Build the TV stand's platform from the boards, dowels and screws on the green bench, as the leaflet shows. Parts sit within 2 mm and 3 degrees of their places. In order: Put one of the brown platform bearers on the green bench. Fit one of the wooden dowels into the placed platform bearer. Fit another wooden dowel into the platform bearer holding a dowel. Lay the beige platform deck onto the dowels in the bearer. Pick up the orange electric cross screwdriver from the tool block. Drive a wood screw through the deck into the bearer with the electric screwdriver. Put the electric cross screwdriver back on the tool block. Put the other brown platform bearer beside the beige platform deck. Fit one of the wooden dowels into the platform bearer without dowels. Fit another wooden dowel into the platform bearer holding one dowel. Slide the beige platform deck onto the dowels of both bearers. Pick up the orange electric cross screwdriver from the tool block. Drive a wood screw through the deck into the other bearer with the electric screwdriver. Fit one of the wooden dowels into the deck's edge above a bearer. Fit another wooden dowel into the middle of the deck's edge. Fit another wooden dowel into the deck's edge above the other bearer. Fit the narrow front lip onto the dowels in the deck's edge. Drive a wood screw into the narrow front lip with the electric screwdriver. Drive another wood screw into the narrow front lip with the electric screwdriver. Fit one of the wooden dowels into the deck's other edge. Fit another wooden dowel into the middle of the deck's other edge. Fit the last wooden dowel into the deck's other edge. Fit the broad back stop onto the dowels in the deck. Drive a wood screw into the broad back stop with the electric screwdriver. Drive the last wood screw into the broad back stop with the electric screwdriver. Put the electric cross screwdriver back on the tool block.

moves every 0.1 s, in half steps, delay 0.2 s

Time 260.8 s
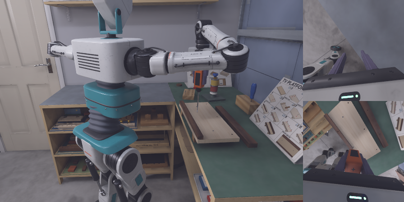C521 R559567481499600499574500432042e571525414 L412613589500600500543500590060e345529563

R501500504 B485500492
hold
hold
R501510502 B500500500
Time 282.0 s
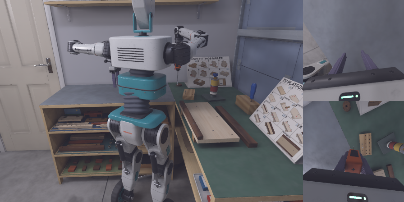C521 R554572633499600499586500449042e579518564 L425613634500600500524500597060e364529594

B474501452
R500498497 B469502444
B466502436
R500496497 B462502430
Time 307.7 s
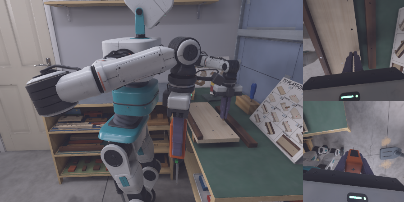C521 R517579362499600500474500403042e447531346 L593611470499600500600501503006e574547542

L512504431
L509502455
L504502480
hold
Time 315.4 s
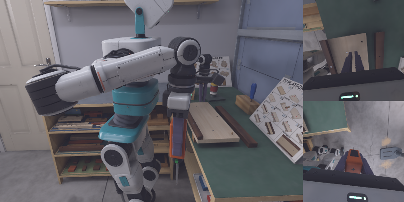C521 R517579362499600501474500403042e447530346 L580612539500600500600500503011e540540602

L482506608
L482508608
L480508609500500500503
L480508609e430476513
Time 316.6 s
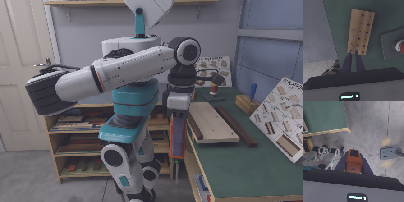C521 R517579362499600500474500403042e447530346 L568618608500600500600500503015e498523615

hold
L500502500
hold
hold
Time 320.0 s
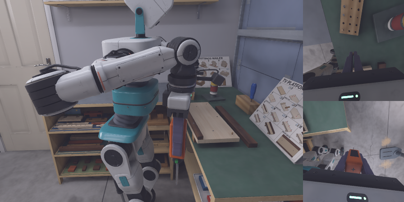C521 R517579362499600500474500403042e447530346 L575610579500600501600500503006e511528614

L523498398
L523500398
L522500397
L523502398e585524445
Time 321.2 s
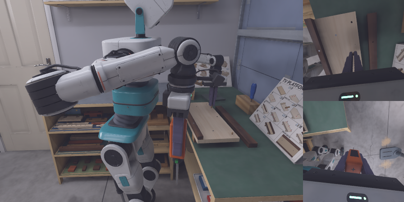C521 R517579362499600500474500403042e447530346 L590611512500600501600500503006e561546580

L510502457
L504502480
L500502494
hold
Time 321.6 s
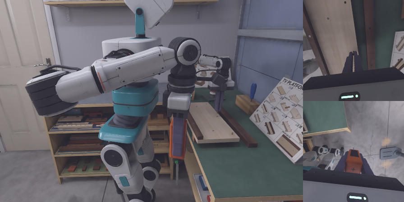C521 R517579362499600500474500403042e447531346 L594612497500600501600500503006e568548567

hold
hold
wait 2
L501510504
L499520508
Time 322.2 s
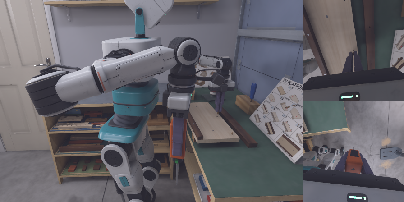C521 R517579362499600500474500403042e447531346 L594612496500600500600500503006e568548567

L498522507
L500516503
L501512502
L500510500
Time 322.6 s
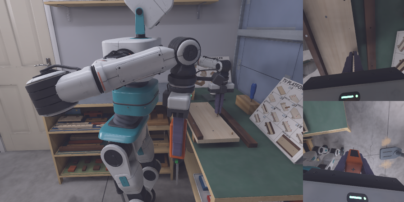C521 R517579362499600500474500403042e447531346 L594616497500600500600500503006e567549567

L500510500
L500508500
L500506500
hold
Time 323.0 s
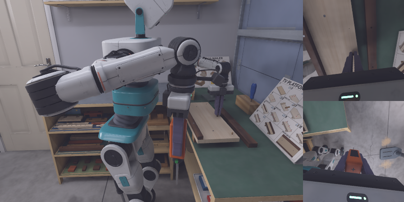C521 R517579362499600500474500403042e447531346 L594618497500600500600500503006e567550567

hold
L501510502
L500514500
L500518500
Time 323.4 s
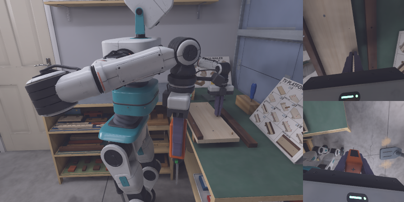C521 R517579362499600500474500403042e447531346 L594618497500600500600500503006e567550567

L500520500
L500520500
hold
L500510500
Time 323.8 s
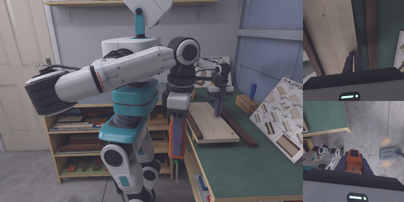C521 R517579362499600500474500403042e447531346 L594619497501600500600499503006e567551567

L500502500500500500510
L500496500500500500508
hold
hold
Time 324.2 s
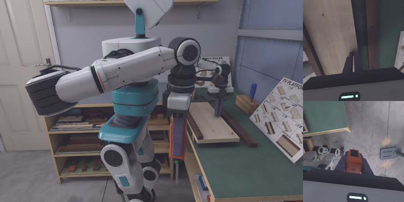C521 R517579362499600500474500403042e447531346 L594620497500600500600500503006e567551567

hold
hold
L500498500
L500488500
L500480500
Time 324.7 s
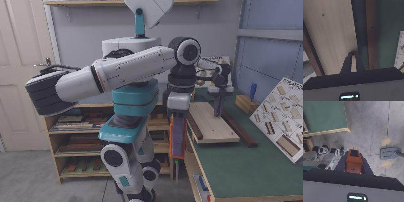C521 R517579362499600500474500403042e447531346 L594620497500600500600500503014e567551567

L500484500
L500492500
hold
hold
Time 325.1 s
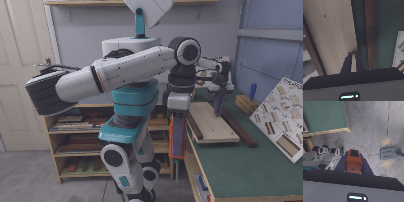C521 R517579362499600500474500403042e447531346 L594617497500600500600500503014e567550567

L500500500500500500486
hold
hold
hold
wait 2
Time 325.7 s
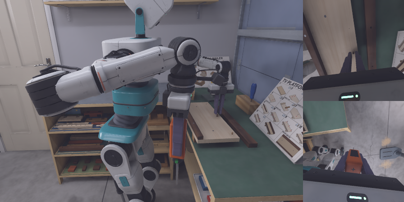C521 R517579362499600500474500403042e447531346 L594616497500600500600500503013e567550567

L500502500
L500508500
L500516503
L500518503
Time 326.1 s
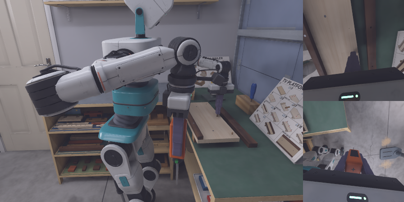C521 R517579362499600500474500403042e447531346 L594617497500600500600500503000e567550567

L500522503
L500528503
L500530503
L500530503
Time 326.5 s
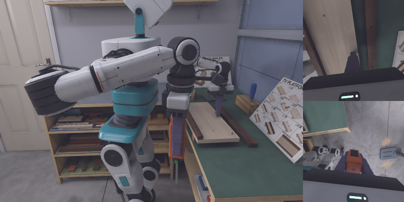C521 R517579362499600500474500403042e447530346 L594618497501600500600499503000e567550567

L500530503
hold
hold
hold
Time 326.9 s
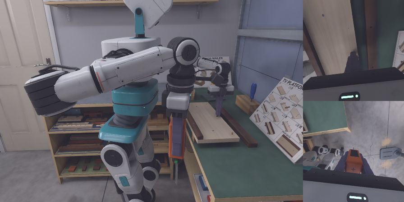C521 R517579362499600500474500403042e447531346 L594618497501600500600499503000e567551567

L496530501
hold
L500532503
L498532504500500503500
hold
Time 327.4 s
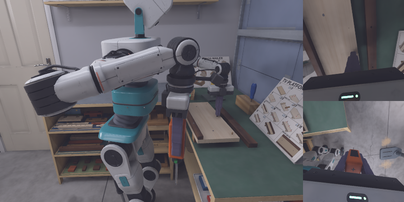C521 R517579362499600500474500403042e447531346 L594618497501600500600499503000e567551567

hold
L497514503
L494498508
L491484532
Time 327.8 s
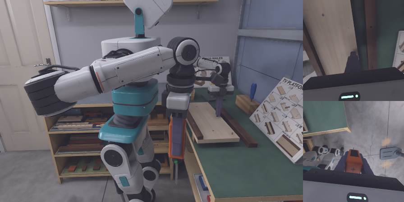C521 R517579362499600500474500403042e447531346 L594618497501600500600499503000e567551567

L483472563500500500510
L478476585500500500506e463474577
L476486597500500500507e451472584
L474492602
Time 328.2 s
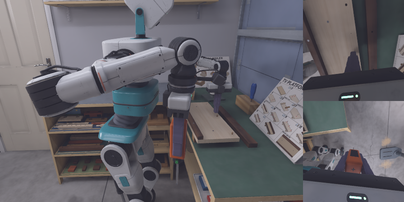C521 R517579362499600500474500403042e447531346 L592615504500600500600500503000e564549574

L472494603
L473496600498500501504
L473496600501500502505
L474498602501500502500
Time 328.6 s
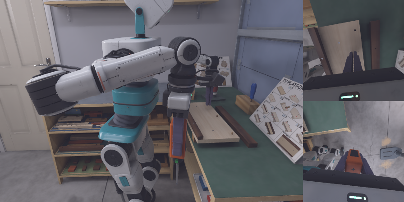C521 R517579362499600501474500403042e447530346 L586613526500600500600499503004e551544592

L474498602
L474500602
L474502602500500500504
L472504603
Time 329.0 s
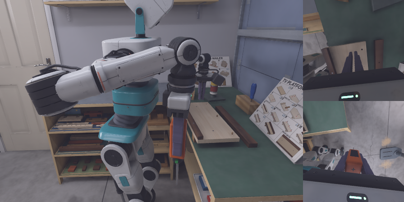C521 R517579362499600500474500403042e447530346 L581612548500600500600500503008e534538606

L472506603
L473510600
L474512602501500502503e435476511
L474516602
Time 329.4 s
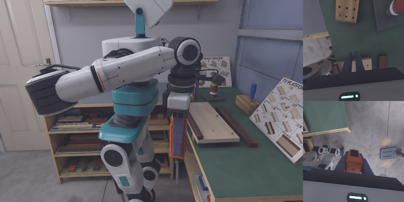C521 R517579362499600500474500403042e447530346 L575613570500600499600500503012e515529613

L475516600
L473516594
L477516586
L484514564
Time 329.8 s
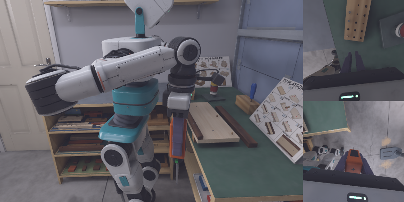C521 R517579362499600500474500403042e447530346 L569616592499600499600501503015e502524615

L491508542502500499503
L494504521
hold
hold
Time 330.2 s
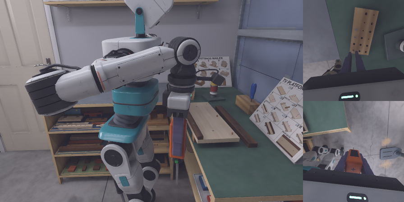C521 R517579362499600500474500403042e447530346 L565619606500600500600500503015e497521614

hold
hold
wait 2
L500514500
L501526502
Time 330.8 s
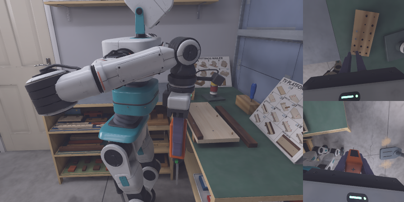C521 R517579362499600500474500403042e447530346 L565619607500600500600500503018e497521614

L501528502
L500524500
L500516500
hold
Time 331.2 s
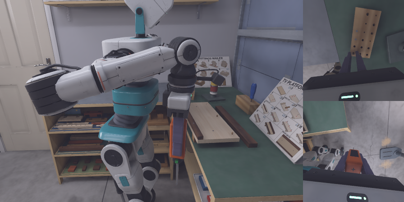C521 R518579362499600500474500403042e447530346 L565624607500600500600500503018e498522615

hold
L500500500500500500482
hold
hold
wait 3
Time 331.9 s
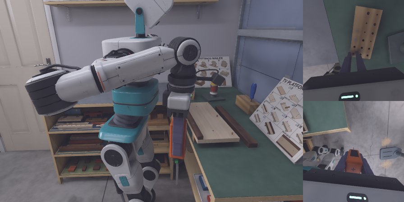C521 R517579362499600500474500403042e447530346 L565625607500600500600500503018e499522615

hold
hold
L500484500
L500466497
L508452482
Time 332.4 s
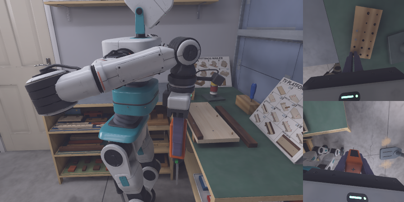C521 R517579362499600500474500403042e447530346 L565625607500600500600500503006e499522615

L517448462
L529456433
L536468411
L541476404
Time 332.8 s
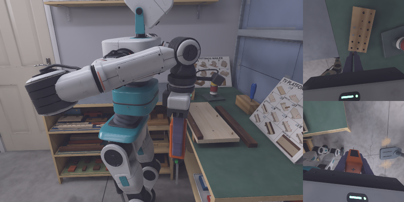C521 R517579362499600500474500403042e447530346 L568615601500600500600500503006e498521614

L544484401
L543492400
L543498400
L543504397
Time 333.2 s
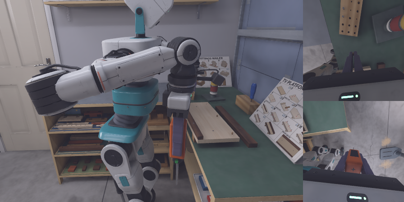C521 R517579362499600500474500403042e447530346 L577610580500600500600500503006e510527614

L543508400
L541510404
L538510412e575528459
L528508434499500498500
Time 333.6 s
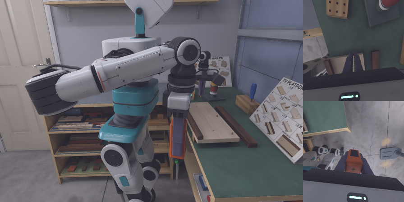C521 R517579362499600500474500403042e447530346 L586611558499600500600501503006e528536609

L519506457
L509504479
hold
hold
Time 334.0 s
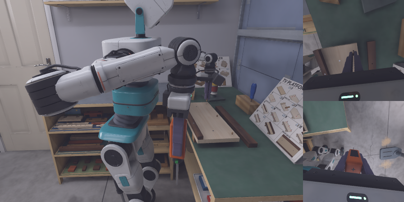C521 R517579362499600500474500403042e447530346 L592612545500600500600500503006e541541601

hold
hold
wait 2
L498512504
L498522507
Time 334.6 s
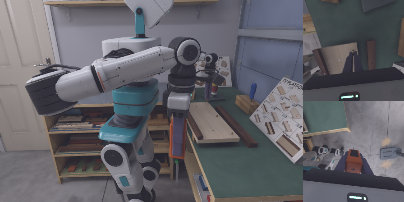C521 R517579362499600500474500403042e447530346 L592612545500600500600500503006e542541601

L501522507
L501516504
L498514501
L500512500
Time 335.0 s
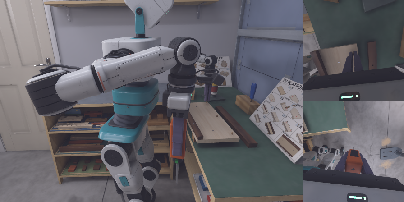C521 R517579362499600500474500403042e447530346 L592616546500600500600500503006e541541601

L500510500
L500508500
hold
hold
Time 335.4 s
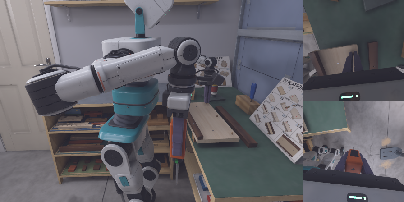C521 R517579362499600500474500403042e447530346 L592618546500600500600500503006e541542601

L500510500
L500516500
L500518500
L500520500
L500520500
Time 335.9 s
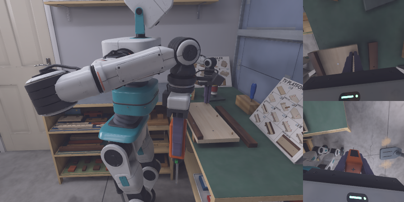C521 R517579362499600500474500403042e447530346 L592619546500600500600500503006e541542601

hold
L500510503
L500502503501500502510
L501498502500500500508
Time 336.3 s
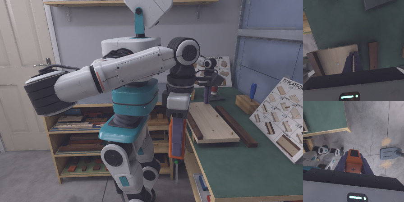C521 R517579362499600500474500403042e447530346 L592620546500600500600500503006e541543601

hold
hold
hold
hold
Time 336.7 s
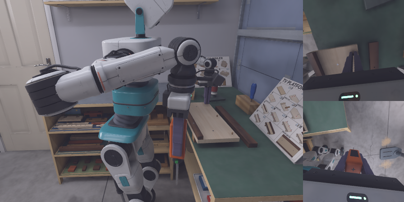C521 R517579362499600500474500403042e447530346 L592620546500600500600500503006e541543601

hold
hold
L498498501
L500488500
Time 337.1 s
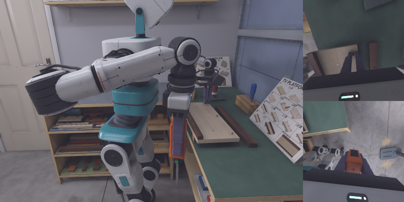C521 R517579362499600500474500403042e447530346 L592620546500600500600500503014e541543601

L500478500
L499480498
hold
L500498500
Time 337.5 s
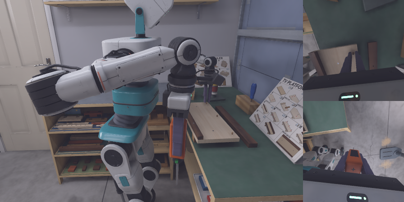C521 R517579362499600500474500403042e447530346 L592617546500600500600500503014e541542601

L500500500500500500486
hold
hold
hold
hold
